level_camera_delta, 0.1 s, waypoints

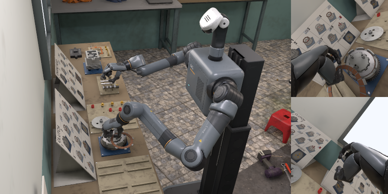R -190 954 1598, -60 75 -28, -69 -66 -30, 14, tips 17 25 108, 26 67 109, 6 44 75, -13 40 66. L -127 1051 1215, 0 100 0, 99 0 -16, 5, tips 17 -30 108, 25 -57 108, 6 -44 68, -13 -41 61. Base. Camera 1154, 2 55 83, 100 -4 0

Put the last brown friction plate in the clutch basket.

R500501500501500498501t500500500i500500500m500500500r500500500 L478498543500501500495t501496498i500503500m500500501r500500500
